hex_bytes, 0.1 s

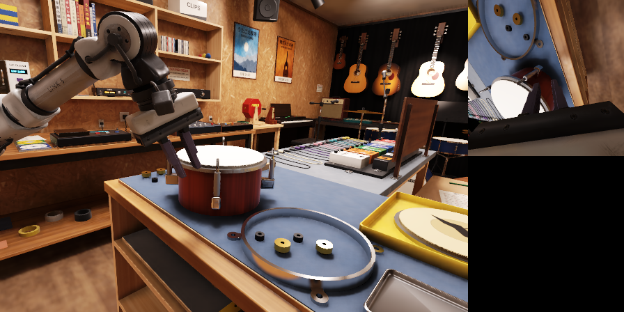R -79 131 441, 35 92 20, -75 40 -53, 22. Base. Camera 263, 1 24 97, 100 -5 0

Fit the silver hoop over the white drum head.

90D7E085D7657E57ECCC9800800800
